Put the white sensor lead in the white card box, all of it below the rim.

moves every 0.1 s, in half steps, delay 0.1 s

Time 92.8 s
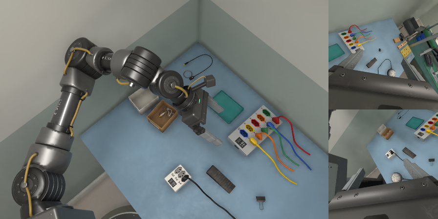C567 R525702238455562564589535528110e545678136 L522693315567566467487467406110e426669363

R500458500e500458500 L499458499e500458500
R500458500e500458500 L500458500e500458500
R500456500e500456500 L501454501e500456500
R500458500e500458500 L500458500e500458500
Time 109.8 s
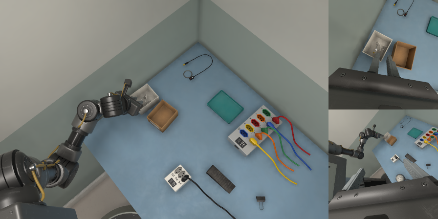C567 R525669238455562564589535528110e544646135 L448767370527585545580506441020e386736293

hold
hold
hold
hold
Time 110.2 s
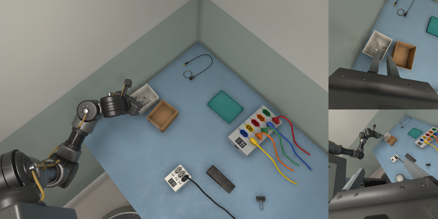C567 R525669238455562564589535528110e544646135 L448767370527585545580506441020e386736293

done
